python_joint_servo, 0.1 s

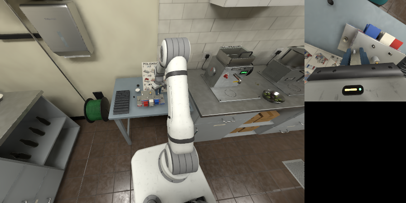R joints 7 40 99 0 40 -30, 611 -71 962, 0 0 -100, -39 92 0, 25. Torso joints 594. Base. Camera -2 132 1620, 62 -15 -77, -23 -97 0
arm.servo_j([0.127, 0.706, 1.734, -0.003, 0.704, -0.521])
arm.gripper.move(0.025)
torso.move(0.594)
base.move(0.000, 0.000, 0.000)

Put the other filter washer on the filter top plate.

arm.servo_j([0.134, 0.710, 1.727, 0.003, 0.707, -0.533])
arm.gripper.move(0.017)
